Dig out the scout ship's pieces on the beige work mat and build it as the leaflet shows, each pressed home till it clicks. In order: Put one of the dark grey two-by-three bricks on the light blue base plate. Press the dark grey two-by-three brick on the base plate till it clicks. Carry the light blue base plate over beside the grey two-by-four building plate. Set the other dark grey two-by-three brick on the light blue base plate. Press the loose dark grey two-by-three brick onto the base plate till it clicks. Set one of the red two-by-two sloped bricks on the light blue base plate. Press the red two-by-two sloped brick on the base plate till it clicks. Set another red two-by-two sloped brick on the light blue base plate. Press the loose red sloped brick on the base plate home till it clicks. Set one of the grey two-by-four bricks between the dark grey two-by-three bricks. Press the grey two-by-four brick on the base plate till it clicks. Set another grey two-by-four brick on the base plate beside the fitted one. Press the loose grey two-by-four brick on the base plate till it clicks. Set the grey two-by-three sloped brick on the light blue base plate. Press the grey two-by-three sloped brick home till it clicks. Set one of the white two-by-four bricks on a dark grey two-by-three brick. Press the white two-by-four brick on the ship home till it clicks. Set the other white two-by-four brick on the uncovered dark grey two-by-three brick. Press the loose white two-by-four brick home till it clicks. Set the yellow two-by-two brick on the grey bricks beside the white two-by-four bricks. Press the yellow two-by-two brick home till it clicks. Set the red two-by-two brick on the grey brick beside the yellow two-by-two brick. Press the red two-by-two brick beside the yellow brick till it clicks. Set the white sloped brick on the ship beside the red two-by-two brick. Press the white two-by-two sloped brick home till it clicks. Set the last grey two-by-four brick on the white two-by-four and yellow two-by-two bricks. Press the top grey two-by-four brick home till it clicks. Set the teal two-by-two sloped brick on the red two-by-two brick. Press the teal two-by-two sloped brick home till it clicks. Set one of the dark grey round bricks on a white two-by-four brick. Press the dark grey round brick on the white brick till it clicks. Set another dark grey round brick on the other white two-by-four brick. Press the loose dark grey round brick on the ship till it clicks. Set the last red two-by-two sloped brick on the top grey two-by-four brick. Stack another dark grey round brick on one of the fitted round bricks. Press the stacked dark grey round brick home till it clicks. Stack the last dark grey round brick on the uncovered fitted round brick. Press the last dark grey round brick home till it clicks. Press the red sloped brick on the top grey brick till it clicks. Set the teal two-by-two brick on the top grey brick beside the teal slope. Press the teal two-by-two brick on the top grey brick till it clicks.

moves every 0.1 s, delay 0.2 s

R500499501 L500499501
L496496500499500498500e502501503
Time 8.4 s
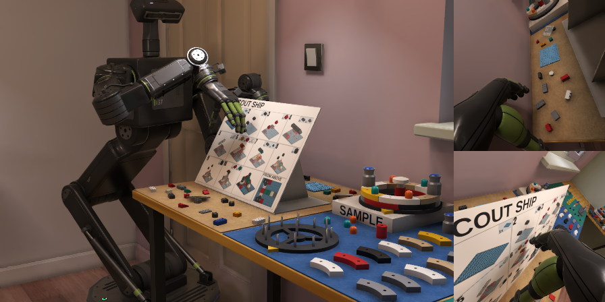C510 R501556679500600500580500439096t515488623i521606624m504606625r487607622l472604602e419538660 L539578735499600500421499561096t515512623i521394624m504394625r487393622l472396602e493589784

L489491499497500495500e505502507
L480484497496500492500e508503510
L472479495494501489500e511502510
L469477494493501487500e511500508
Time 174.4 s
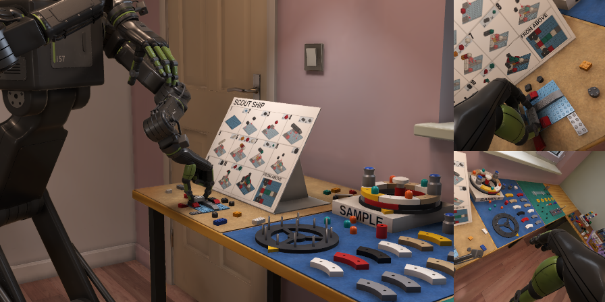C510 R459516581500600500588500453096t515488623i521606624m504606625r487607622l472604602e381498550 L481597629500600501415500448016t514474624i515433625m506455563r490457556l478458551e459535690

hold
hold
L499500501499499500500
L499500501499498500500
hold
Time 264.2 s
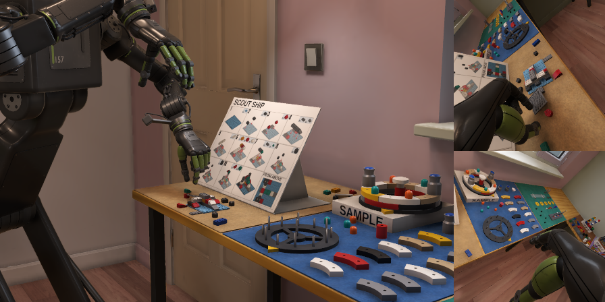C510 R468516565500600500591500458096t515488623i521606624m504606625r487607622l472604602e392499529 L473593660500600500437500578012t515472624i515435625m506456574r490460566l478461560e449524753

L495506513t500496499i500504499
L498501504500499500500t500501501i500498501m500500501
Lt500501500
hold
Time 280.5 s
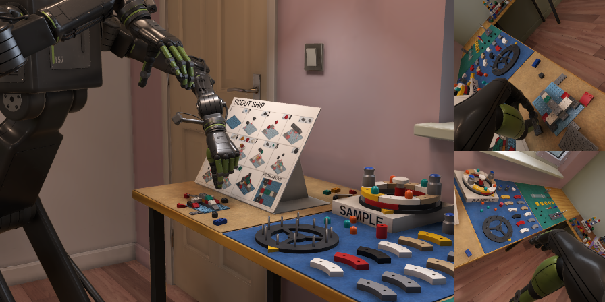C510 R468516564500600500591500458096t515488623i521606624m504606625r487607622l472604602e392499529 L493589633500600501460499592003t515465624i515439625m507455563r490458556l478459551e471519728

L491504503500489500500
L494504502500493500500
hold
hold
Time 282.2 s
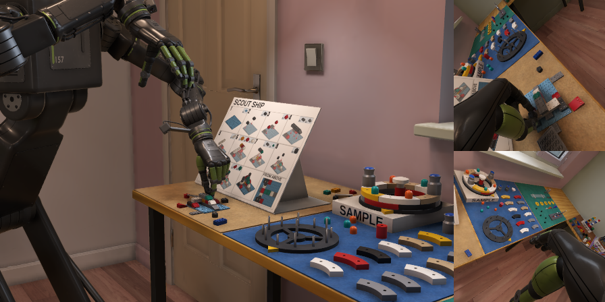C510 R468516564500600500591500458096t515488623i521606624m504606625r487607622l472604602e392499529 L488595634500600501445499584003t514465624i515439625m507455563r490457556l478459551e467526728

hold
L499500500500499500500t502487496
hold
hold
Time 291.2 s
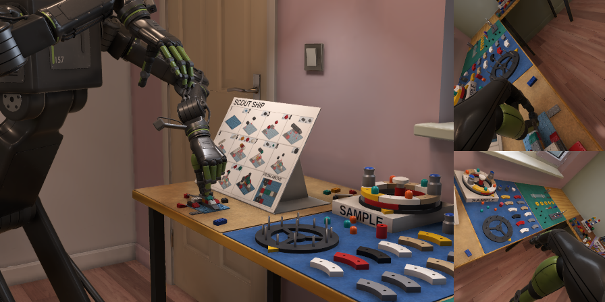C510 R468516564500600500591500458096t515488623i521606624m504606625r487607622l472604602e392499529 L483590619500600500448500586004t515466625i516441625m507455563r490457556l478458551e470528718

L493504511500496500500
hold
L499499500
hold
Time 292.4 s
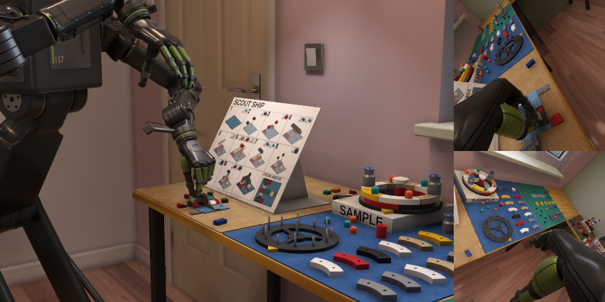C510 R468516564500600500591500458096t515488623i521606624m504606625r487607622l472604602e392499529 L478594627500600501440499580004t515466625i516441625m507455563r490457556l478458551e466531722

hold
hold
L499500501
L499501501
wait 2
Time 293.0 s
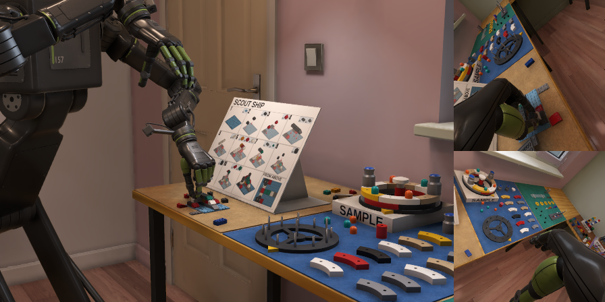C510 R468516564500600500591500458096t515488623i521606624m504606625r487607622l472604602e392499529 L478595627500600501440499580004t514466624i516441625m507455563r490457556l478458551e466532722

L499500501t503489497i502510497
L499499501t501496499i501503499
Lt500501500i500499500
Lt499503500i499497500
L499497500t500504500i499497500
L499495500
L500492500499500500500t500503500m500500502r500501501l500501501
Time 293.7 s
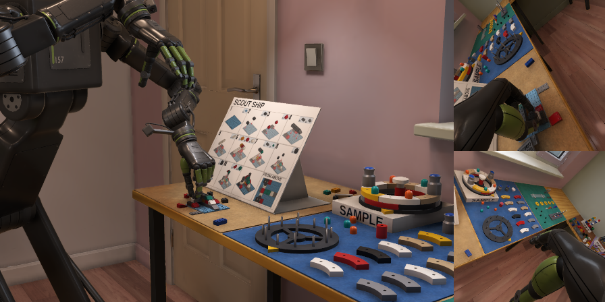C510 R468516564500600500591500458096t515488623i521606624m504606625r487607622l472604602e392499529 L478595627500600501440499580008t514469625i515438625m507455563r490457556l478458551e466532722

L499491502i500499500m500499504r501503503
L495493508t500501500m500501505r500502506l501502505
L492496512m499502508l501501503
L493498510r500500503l501501506
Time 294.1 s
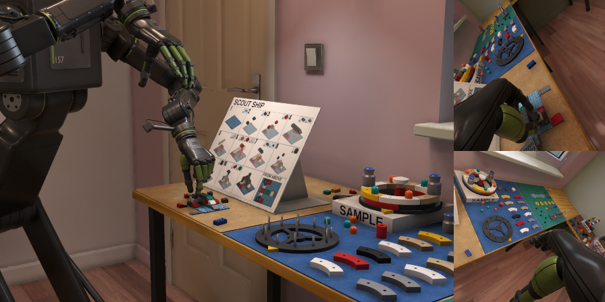C510 R468516564500600500591500458096t515488623i521606624m504606625r487607622l472604602e392499529 L478592628500600500440500580011t514471625i515436625m507454566r490460559l478459552e466530724

Lm500499503r500500502
Lm500500502r500500502l501501504
Lt501500500m500500502r500500502l500500502
Lm500500502r500500502
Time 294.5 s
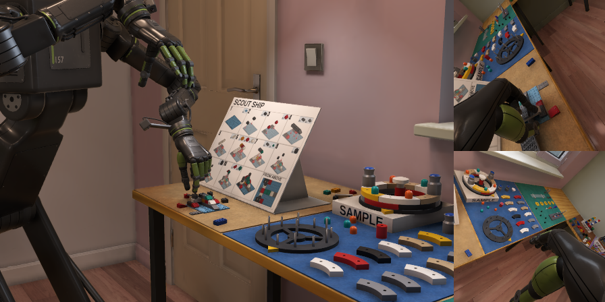C510 R468516564500600500591500458096t515488623i521606624m504606625r487607622l472604602e392499529 L476592631500600500440500580011t514471625i515436625m506456572r490460563l479461558e465530726

Lm500500502r500500502l500500501
Lm500500501r500500502
L499501500
L498506502e500500500
L496512505e498501503
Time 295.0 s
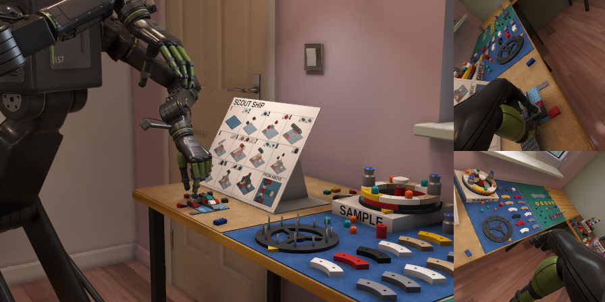C510 R468516564500600500591500458096t515488623i521606624m504606625r487607622l472604602e392499529 L476592631500600500440500580011t515472625i515436625m506456574r490460566l478461560e465530726

L496515508i500499500
L496519510
L498520509
L500520508
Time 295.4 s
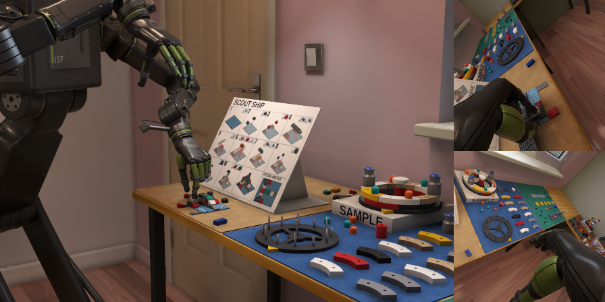C510 R468516564500600500591499458096t515488623i521606624m504606625r487607622l472604602e392499529 L476593631502600497440503580011t515472625i515435624m506456574r490460566l479461560e464530728

L500515506i500499502
L498506504i499498503
L497499502i499497503
L498495501i499497502
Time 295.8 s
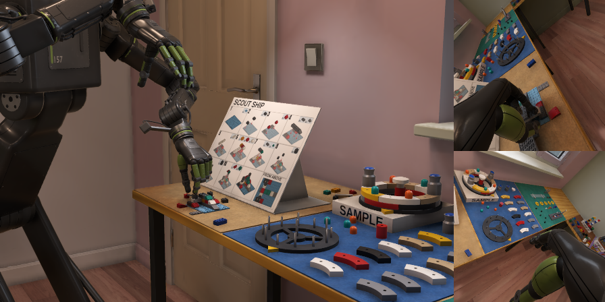C510 R468516564500600500591500458096t515488623i521606624m504606625r487607622l472604602e392499529 L476592630501600498440502580010t515471625i516437625m506456574r490460566l479461560e465530727

L498494501i499497501
Li500499500
L499497500i500501499
hold
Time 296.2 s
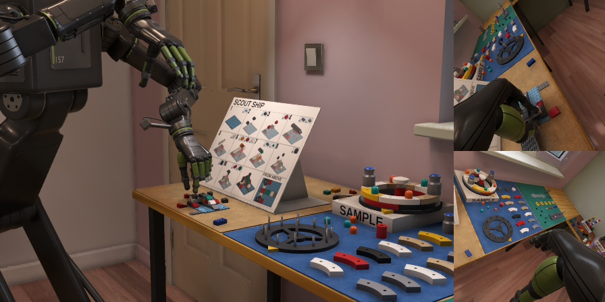C510 R468516564500600500591500458096t515488623i521606624m504606625r487607622l472604602e392499529 L476591631500600500440500580011t515471625i515434627m506456574r490460566l479461560e466530727

hold
L499499501
L499498502t500501500i500499500
L503494505500496500500
L507489509499492500500
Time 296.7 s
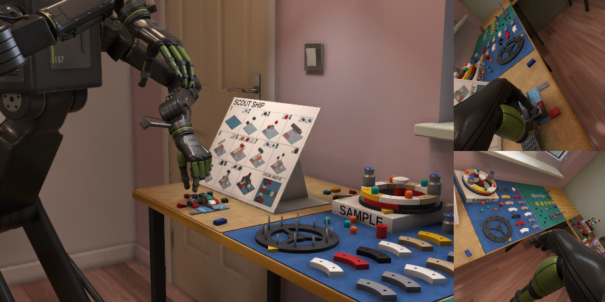C510 R468516564500600500591500458096t515488623i521606624m504606625r487607622l472604602e392499529 L476591631500600500440500580011t515471625i515436626m506456574r490460566l479461560e466529727

L512483515500488499500
L515478519500485499500
L517476520500484500500
L517475520500483500500e504487510
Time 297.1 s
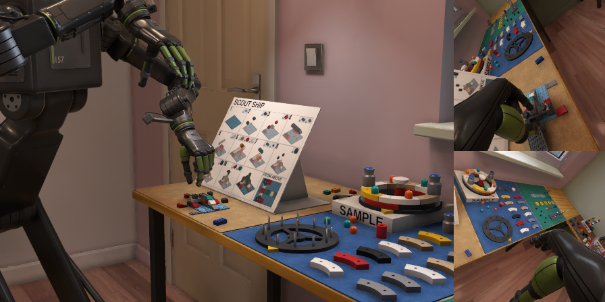C510 R468516564500600500591500458096t515488623i521606624m504606625r487607622l472604602e392499529 L480585635500600500429500571012t515472625i515435626m506456574r490460566l479461560e465527731

L517475520500483500500
L517476521500483500500
L517476520500483500500
L517476520500483500500
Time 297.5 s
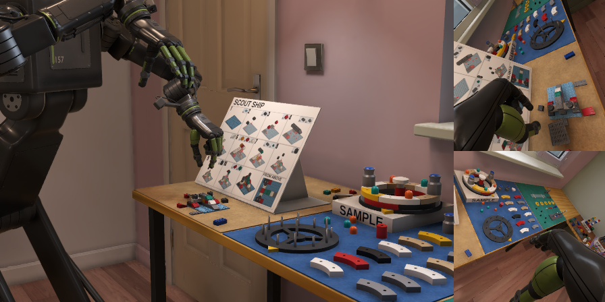C510 R468516564500600500591500458096t515488623i521606624m504606625r487607622l472604602e392499529 L488575644500600500414500551012t515472625i515435626m506456574r490460566l479461560e466522735

L517475520500484500500
L517475521501484500500
L516476520501483500500
L516477519500484500500
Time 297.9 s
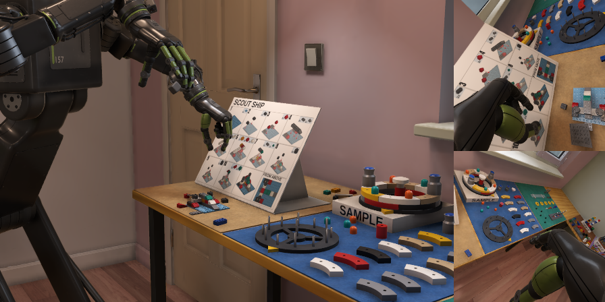C510 R468516564500600500591500458096t515488623i521606624m504606625r487607622l472604602e392499529 L496564653500600500404500527012t515472625i515435626m506456574r490460566l479461560e467518738

L513481516500487500500
L509486512500490500500
L504492506
hold
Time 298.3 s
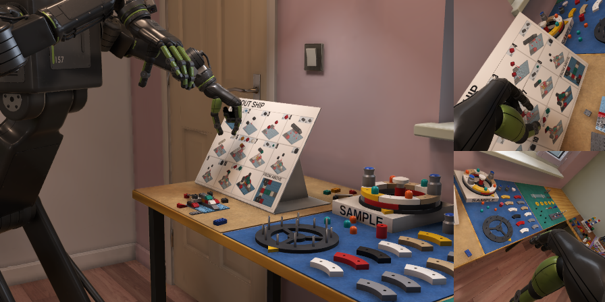C510 R468516564500600500591500458096t515488623i521606624m504606625r487607622l472604602e392499529 L502556661500600500400500506012t515472625i515435626m506456574r490460566l479461560e468515739

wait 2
L499499500
R499498500 L499497500
R499495500e501497500 L499495500e502494499
R499494501e501495500 L499494500e502493499
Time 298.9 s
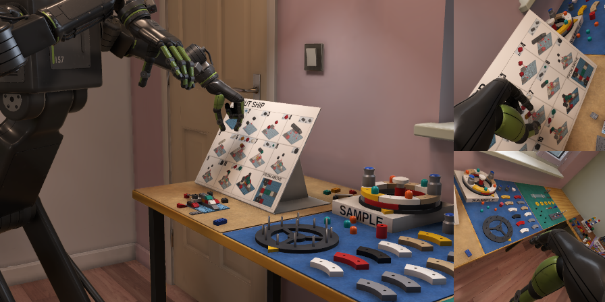C510 R468516564500600500591500458096t515488623i521606624m504606625r487607622l472604602e392499529 L503555662500600500400500503012t515472625i515435626m506456574r490460566l479461560e468514739

Le500496499
hold
hold
hold
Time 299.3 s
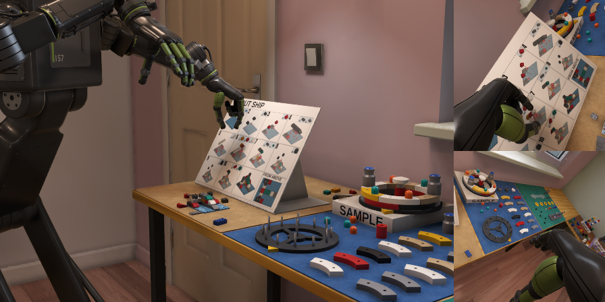C510 R468515565500600500591500458096t515488623i521606624m504606625r487607622l472604602e392497529 L503553662500600500400500503012t515472625i515435626m506456574r490460566l479461560e468512739

hold
B500500499
B497503493
B491509480
R498498501 B485516466
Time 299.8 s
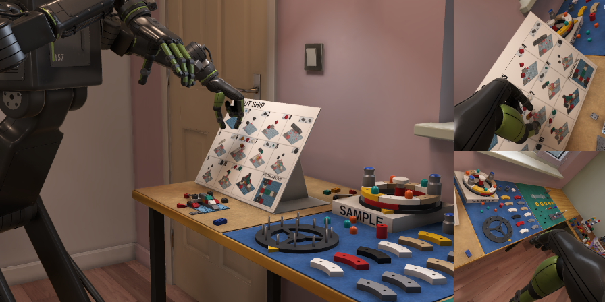C510 R468515564500600500591500458096t515488623i521606624m504606625r487607622l472604602e391497529 L503553661500600500400500504012t515472625i515435626m506456574r490460566l479461560e468512739

B480523453
B475528443
B471532435
B470535429
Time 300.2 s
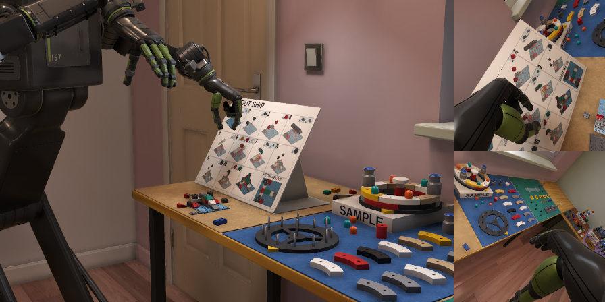C510 R454515564500600500585500448096t515488623i521606624m504606625r487607622l472604602e371497539 L500553656500600500401500515012t515472625i515435626m506456574r490460566l479461560e475512738

B469536426
B470535427
B471534430
B473531436
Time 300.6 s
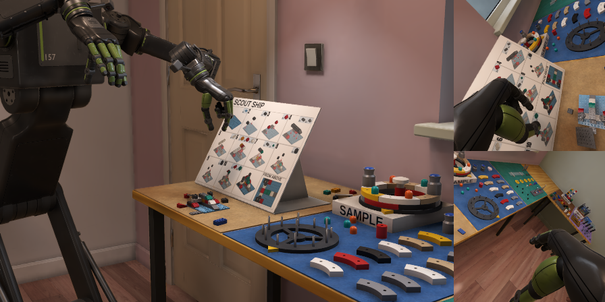C510 R428515569500600500572500431096t515488623i521606624m504606625r487607622l472604602e341497563 L492553649500600500407500536012t515472625i515435626m506456574r490460566l479461560e486513733

B476527445
B481521456
B487515469
B493508483
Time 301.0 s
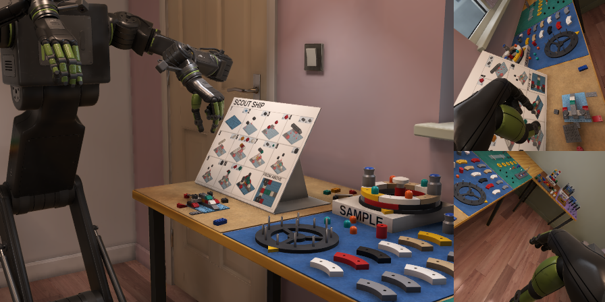C510 R408515577500600499558499419096t515488623i521606624m504606625r487607622l472604602e322497585 L486553644500600500415500552012t515472625i515435626m506456574r490460566l479461560e494513728

B497504492
B496506488
B492514475
L499498504 B487524460
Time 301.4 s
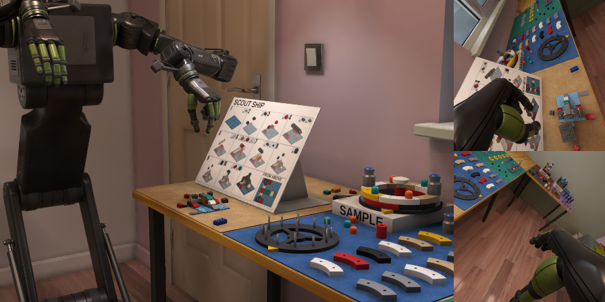C510 R402515579500600500554500416096t515488623i521606624m504606625r487607622l472604602e318497591 L484553642500600500418500557012t515472625i515435626m506456574r490460566l479461560e496513726

B483532448
B480538439
B479542432
B478545427
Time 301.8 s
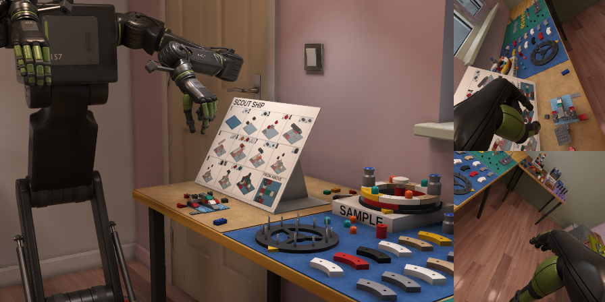C510 R391515587500600500543500410096t515488623i521606624m504606625r487607622l472604602e309497612 L480553639500600500426500567012t515472625i515435626m506456574r490460566l479461560e506512720

B478545426
B479543429
B480540434
B482536442
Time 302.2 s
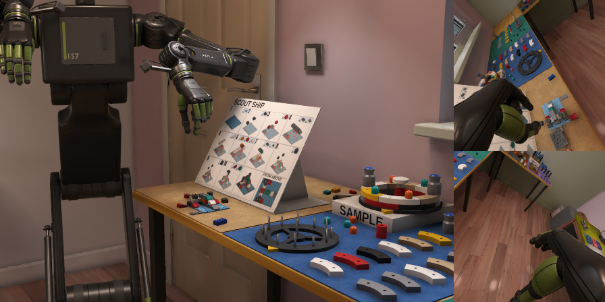C510 R377515603500600500522500402096t515488623i521606624m504606625r487607622l472604602e302497646 L476553635500600500442500582012t515472625i515435626m506456574r490460566l479461560e517513708

B485529452
B489521464
B493513478
B497505491
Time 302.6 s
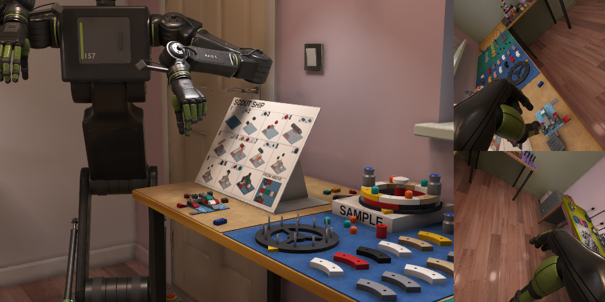C510 R370515617500600499506499400096t515488623i521606624m504606625r487607622l472604602e302497669 L472553632499600500456500590012t515472625i515435626m506456574r490460566l479461560e524513698

hold
hold
hold
hold
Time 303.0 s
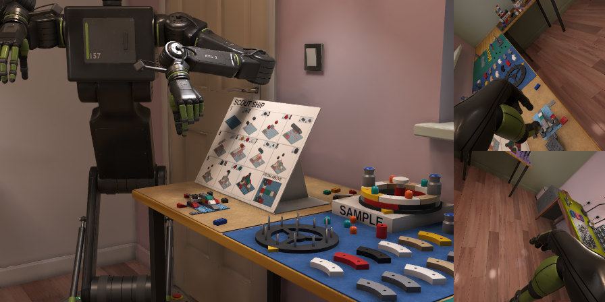C510 R368515619500600500503500400096t515488623i521606624m504606625r487607622l472604602e302497672 L470553631500600500459500591012t515472625i515435626m506456574r490460566l479461560e524513697

hold
hold
hold
hold
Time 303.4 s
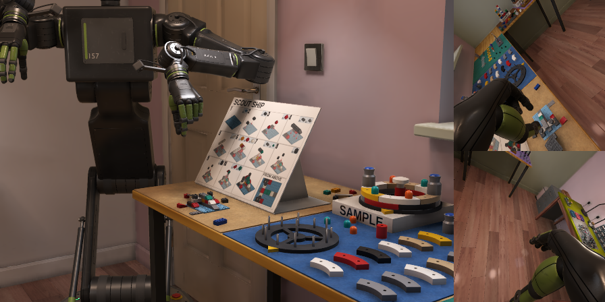C510 R368515619500600500503500400096t515488623i521606624m504606625r487607622l472604602e302497672 L470553632500600500459500591012t515472625i515435626m506456574r490460566l479461560e524513697

L509498496500501501500
L522497491500502502500
L536496485500502504500
L545495482500503506500
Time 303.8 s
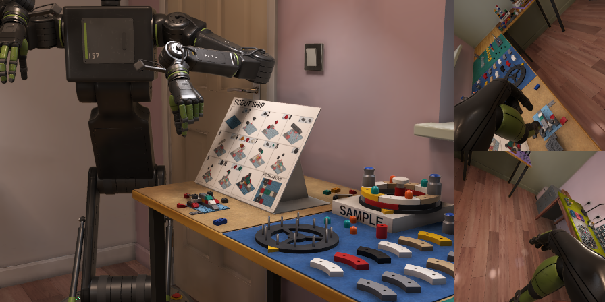C510 R368515619500600500503500400096t515488623i521606624m504606625r487607622l472604602e302497672 L473553630499600500460499592012t515472625i515435626m506456574r490460566l479461560e527511700

L550492481500503506500
L550490481500503506500
L549488483500503507500
L549486486501502507500
